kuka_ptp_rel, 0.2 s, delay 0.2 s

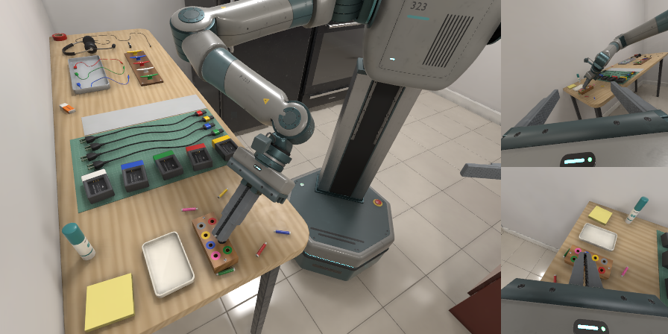R joints 77 52 -94 114 31 -84 -81, 689 -372 50, 61 -35 -71, -50 -87 0, 5. L joints 33 31 -22 108 107 -58 128, 598 51 216, 14 -99 -7, -99 -14 -8, 128. Torso joints 659. Camera 965 -260 514, -71 -16 -69, -27 96 6

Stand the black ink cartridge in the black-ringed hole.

R: PTP_REL {A1 -1.84, A2 -1.02, A3 -1.76, A4 0.40, A5 -7.02, A6 -2.60, A7 2.27}
R: GRIP(0.0)
